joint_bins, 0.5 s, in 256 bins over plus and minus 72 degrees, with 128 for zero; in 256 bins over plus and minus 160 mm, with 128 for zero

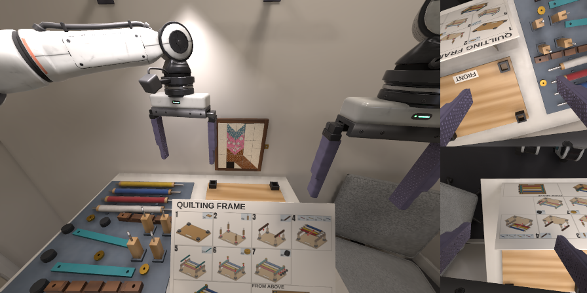R joints 138 40 -109 101 -53 97 -123, 398 -188 369, 0 0 -100, 0 100 0, 128. L joints 127 30 -107 81 121 -98 48, 486 172 355, 0 0 -100, 0 100 0, 128. Torso joints 394. Base. Head 11 28. Camera 160 17 571, 87 17 -47, 19 -98 0

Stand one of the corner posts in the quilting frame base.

128 128 128 128 128 128 128 255 128 128 128 128 128 128 128 255 128 128 128 160 128 128
